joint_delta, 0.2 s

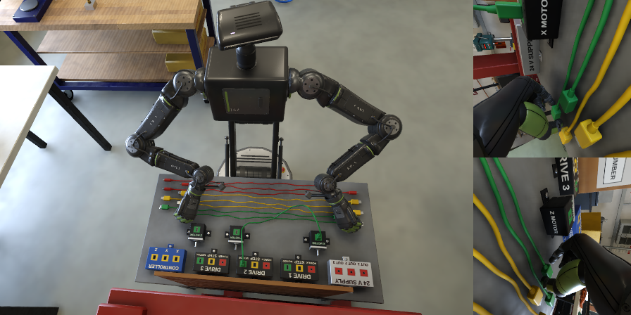R joints 45 44 -74 119 6 -103 43, 439 -259 14, 2 -65 -76, 99 9 -5, 16, tips 15 25 125, 15 68 125, 7 44 74, -10 40 66, -21 39 59. L joints 40 65 -69 115 4 -87 40, 436 428 13, -2 76 -65, -100 2 6, 16, tips 15 -25 124, 15 -68 125, 7 -43 74, -10 -41 66, -21 -39 60. Torso joints 456. Base. Camera 756 77 1137, -46 -10 -88, -8 99 -8

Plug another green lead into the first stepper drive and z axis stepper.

R499499499499501501500495t500506500i500496500m500500500l500500500 L500500500500500500500496t500496500i500504500m500500500r500500499l500500500 B500500500
